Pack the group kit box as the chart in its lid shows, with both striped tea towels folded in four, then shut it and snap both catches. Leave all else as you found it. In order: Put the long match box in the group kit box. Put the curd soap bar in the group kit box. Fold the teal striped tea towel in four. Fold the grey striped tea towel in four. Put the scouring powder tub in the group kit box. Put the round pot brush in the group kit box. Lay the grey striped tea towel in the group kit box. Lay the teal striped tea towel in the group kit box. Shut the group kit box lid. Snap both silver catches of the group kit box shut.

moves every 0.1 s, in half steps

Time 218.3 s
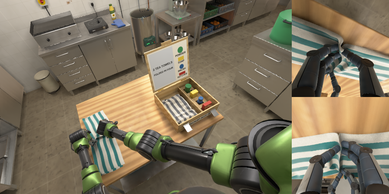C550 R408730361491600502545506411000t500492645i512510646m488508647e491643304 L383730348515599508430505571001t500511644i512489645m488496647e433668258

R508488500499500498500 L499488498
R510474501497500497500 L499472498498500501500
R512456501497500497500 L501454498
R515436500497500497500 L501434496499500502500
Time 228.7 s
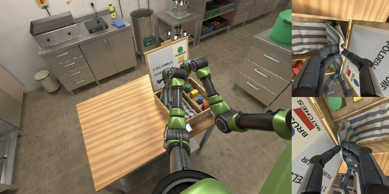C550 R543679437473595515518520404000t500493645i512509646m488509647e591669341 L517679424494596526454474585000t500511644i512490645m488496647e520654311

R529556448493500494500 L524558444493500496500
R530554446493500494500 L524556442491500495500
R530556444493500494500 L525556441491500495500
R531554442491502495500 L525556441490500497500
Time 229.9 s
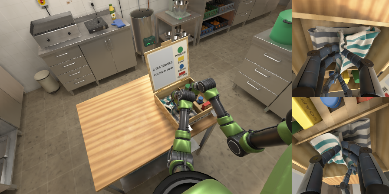C550 R557706411480598502517506402000t500493645i512509646m488509647e601680316 L531706397500599514453488588000t500511644i512490645m488496647e522669291

R524536457494504498500 L519538453495500496500
R524536457494504498500 L519536453495500496500
R525536455494504498500 L519538453494500498500
R524536457494502498500 L519538453494500498500
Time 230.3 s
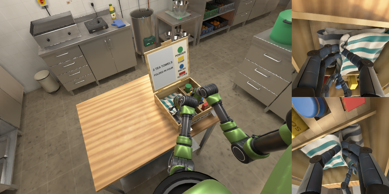C550 R561713404480598499515502401000t500493645i512509646m488509647e604681309 L535712390502599511453491588000t500511644i512490645m488496647e522672285

R524534459494502498500 L518536457494500498500
R520528464495502496500 L515530461
R516520473 L511522470496500499500
R512514480499502498500 L506516477
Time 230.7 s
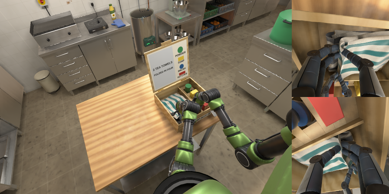C550 R564718398482598496514499401000t500493645i512509646m488509648e607682303 L538718384503600509453494588000t500511644i512490645m488496647e522674280

hold
R504502495
hold
hold
R499498498 L499498498500500500500
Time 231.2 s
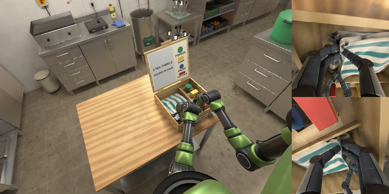C550 R565719396482598496514499401000t500493645i512509646m488509648e607682302 L539719382504600508453494588000t500511644i512490645m488496647e522675280

hold
hold
hold
L499498498
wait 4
Rt500513494i500491496m500487494 Lt500489495i500505498m500511494
R502498499t500501498i500500499m500498497 L495500495t500499499i500498500m500499498
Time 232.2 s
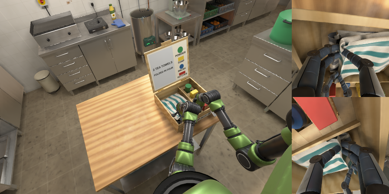C550 R565719396482598496514499401000t500493645i512509646m488509647e607682302 L539719383504600508453494588001t500511644i512490645m488496647e522675280

Rt500488500i500510500m500509499 Lt500509501i500490502m500486500
R502498499t500483501i500513501m500513500 Lt500513502i500487502m500482500
Rt500484501i500512501m500513500 Lt500513501m500482500
Rt500492501m500507500 Lt500507500m500491500
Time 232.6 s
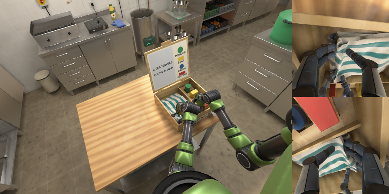C550 R565719397482598496514499401027t500476645i512519646m488522647e607682302 L538719383503600508453495588027t500523645i512480646m488480646e522675279

Rt500498500i500507500 Lt500502500i500495500
Ri500506500 L502496494500500500500i500496500m500496500
Lm500496500
Ri500505500 L502496494m500497500
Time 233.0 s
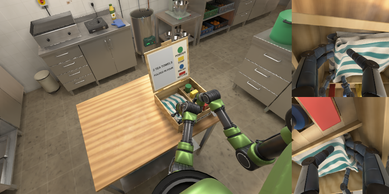C550 R565719397482598496514499401029t500476645i512522646m488523647e607682302 L538719383503600508453495588030t500524645i512476647m488477646e522675280

R500494494i500505500 L502494494m500497501
R499490496 L501490496500500500500
R499482496498500499500i500505501 L501482496498500499500
R499472496496500499500i500505501 L501472498497500497500
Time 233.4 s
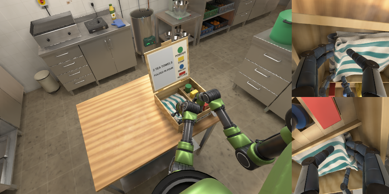C550 R565718397482598495514498401030t500476645i512524647m488523647e607682302 L538718382504600507453496588031t500524645i512476647m488476647e522675280

R499458498496500499500 L498458499497500497500m500499500
R498444501496500499500 L498444501i500499500m500500501
R494430507500500500500i500499500 L494430507500500500500i500501500m500501500
R491418510502500501500i500497500 L493418510503500503500i500502500m500502499
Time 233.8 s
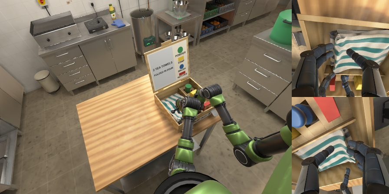C550 R565708398483598494513496401031t500476645i512526647m488523647e605682306 L538708383504600506453497588032t500524645i512476647m488476647e522673282

R483408516508500502500 L486416506507498504500m500502499
R472400519510500503500i500498500 L476420495511498505500
R454398524512498503500 L461434477513496506500
R434396529514496502500 L446452456516494509500
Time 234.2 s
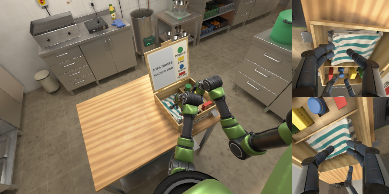C550 R559692402481598500514502401030t500476645i512524647m488523647e602681314 L534695382501599512451490587030t500524645i512477647m488477646e522673283

R416398535515494500500 L430474437516492509500
R400398539515494500500 L420488424518492509500
R393400541513494499500 L413498416518492509500
R391400542515494500500 L413500411518490509500
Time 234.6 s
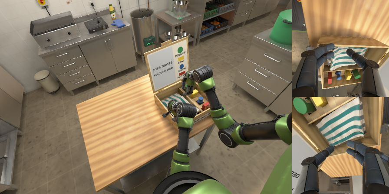C550 R543675409481598507518510402030t500476645i512524647m488523647e592676327 L520693370495597523448478583030t500524645i512477647m488477646e517679268

R391400540515494498500 L413502409518490509500
R391400540515494498500 L413500409518490509500
R391400540515494498500 L413502409518490509500
R393400541515494500500 L413502411518490509500
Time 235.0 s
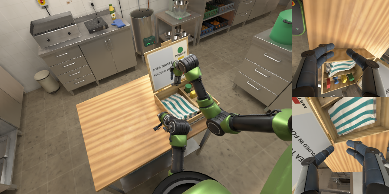C550 R524658417482597515521518404030t500476645i512524647m488523647e578666339 L505693355489594533445466576030t500524645i512477647m488477646e512682247

R393400541515492500500 L413502411518490509500
R393400543515492500500 L413502411518490509500
R393400543515492498500 L415502412518490509500
R393400543515494498500 L415502412518490509500
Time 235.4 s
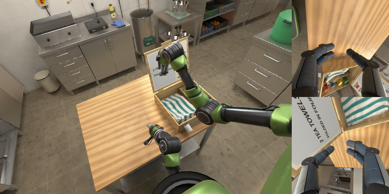C550 R505641424483596522526526407030t500476645i512524647m488523647e563652348 L489694340482589542443456569030t500524645i512477647m488477646e512681226

R393400541515494498500 L415502412520490510500
R395400541515494500500 L415502412520488510500
R400404539515494500500 L420502415518490509500
R409414535515494500500 L428500424516490509500
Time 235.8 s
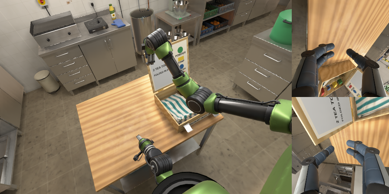C550 R486624432483594528530532410030t500476645i512524647m488523647e551634353 L474694326475583550441446560030t500524645i512477647m488477646e521675207

R427430530512496501500 L442500438512492508500
R448450523510496501500 L457500455509494507500
R471468515 L473500472505496504500
R488484507 L487500486503498503500
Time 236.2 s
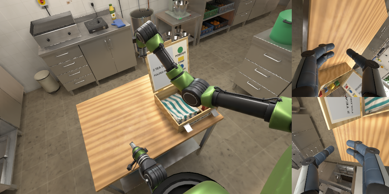C550 R477616436483593533531537412030t500476645i512524647m488523647e544622355 L467694318471579554441441555030t500524645i512477647m488477646e533671202

hold
hold
hold
B500499500
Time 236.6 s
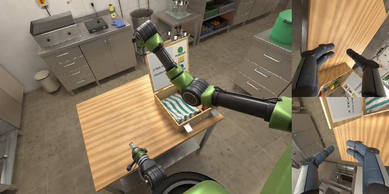C550 R477615436482593533531537413030t500476645i512524647m488523647e544621355 L467694318471579554441440555030t500524645i512477647m488477646e534670202

B500493500
B500481500
B499466500
B499453500
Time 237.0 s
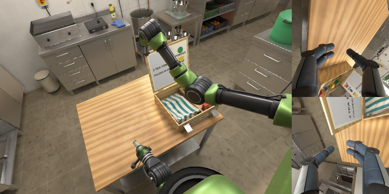C550 R484616439483593533532537413030t500476645i512524647m488523647e551622358 L474695322471579554441441555030t500524645i512477647m488477646e540670206

B499444500
B499439500
B498437500
B498438500
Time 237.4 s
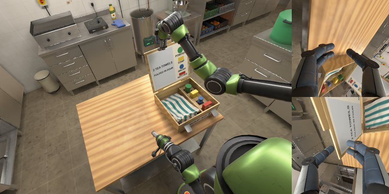C550 R510616452482593533531537413030t500476645i512524647m488523647e573622370 L499694335470579554441440555030t500524645i512477647m488477646e562670217

B499444500
B499453500
B499464500
B500477500
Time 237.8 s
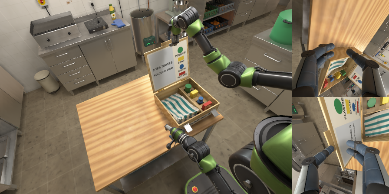C550 R527616461482593533531537413030t500476645i512524647m488523647e591621379 L516694343470579554441440555030t500524645i512477647m488477646e581670226

B500490500
hold
hold
hold
